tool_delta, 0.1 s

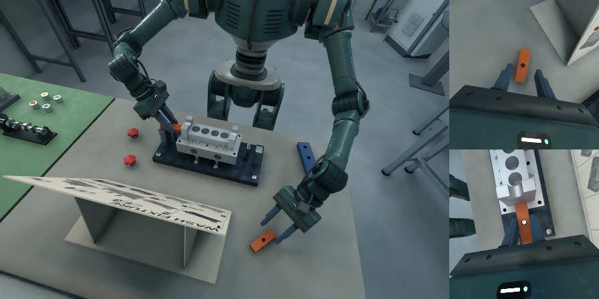R -144 494 491, 52 84 -15, -24 -3 -97, 23. L 162 572 183, -52 78 -36, -57 0 82, 46. Base. Camera 618, 4 78 62, 100 -6 0

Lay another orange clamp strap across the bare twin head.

R498500504500500500477 L500500500 B500500500
